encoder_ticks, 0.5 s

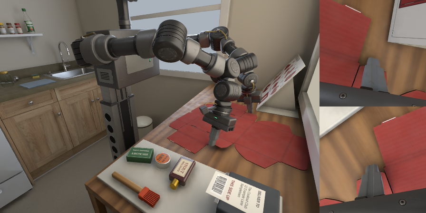R joints 98 -7 -135 61 -71 28 85, 588 -129 28, -9 -27 -96, -94 33 0, 0. L joints 95 12 -127 64 -66 1 53, 668 274 15, 19 28 -94, 98 -6 18, 0. Torso joints 748. Base. Camera 733 -658 431, -54 73 -42, 81 58 -5
3165,1963,517,2738,1245,2364,3018,0,3130,2189,598,2778,1302,2063,2647,0,748,0,0,2048

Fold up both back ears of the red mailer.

3199,1963,549,2745,1238,2381,3017,0,3126,2188,599,2773,1308,2069,2643,0,748,0,0,2048
